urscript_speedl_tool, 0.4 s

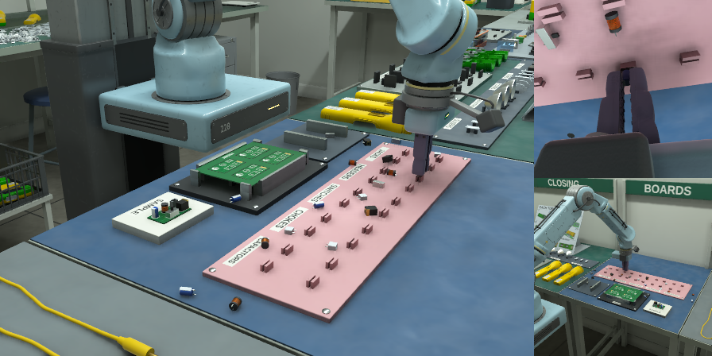R 219 293 757, 0 100 0, 53 0 85, 6. Base. Camera 319, 0 38 92, 100 0 0

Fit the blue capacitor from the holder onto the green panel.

speedl(in_tool([0.116, -0.052, -0.054, 0.00, 0.00, 0.00]), a=5)
rq_move(255)
set_base([0.000, 0.000, 0.000])
